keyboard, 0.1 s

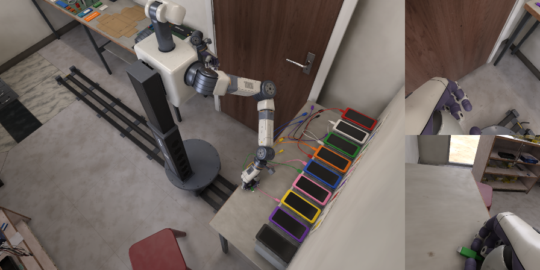R 126 1329 500, 12 93 -36, -95 0 -31, 5, tips 18 31 106, 18 58 107, 6 44 74, -10 40 66, -21 39 60. L -57 1159 1236, -6 74 -67, -76 -46 -45, 14, tips 17 -26 106, 17 -67 108, 7 -43 74, -10 -40 66, -21 -39 60. Base. Camera 2104, -9 84 54, 99 10 0

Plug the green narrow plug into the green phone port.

R> index 0 -1 0
